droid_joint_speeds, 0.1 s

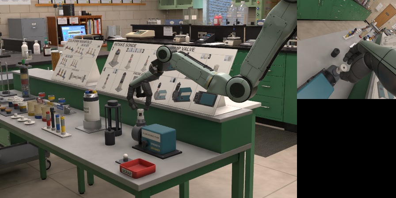R joints -7 21 95 1 -80 -2, 700 99 178, 0 0 -100, 99 16 0, 38, tips 20 28 149, 31 85 150, 8 85 150, -14 48 79. Torso joints 738. Base. Camera -403 1423 578, 61 -76 -21, -78 -62 -2

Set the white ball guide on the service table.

[0.01, -0.04, -0.10, 0.01, 0.14, -0.01, 0.72, 0.000, 0.000, 0.000, 0.000, -0.009, -0.005, -0.001, -0.015, -0.005, 0.000, 0.000, 0.000, 0.000, 0.000, 0.000, 0.00]
